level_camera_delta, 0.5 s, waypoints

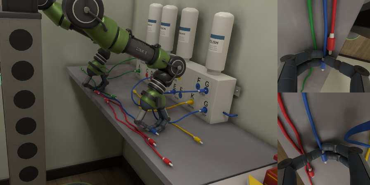R 85 436 834, 9 99 -9, 89 -4 45, 2, tips 0 -12 127, 12 4 129, -12 11 130. L -165 436 1193, -4 99 12, -81 4 -59, 2, tips 0 9 126, 12 -9 129, -12 -12 130. Base. Camera 436, 3 34 94, 100 -9 0

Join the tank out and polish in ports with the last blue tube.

R499481501500500500498t500507496i500494497m500494497 L500482499500500500498t500491495i500506496m500511494 B500500500
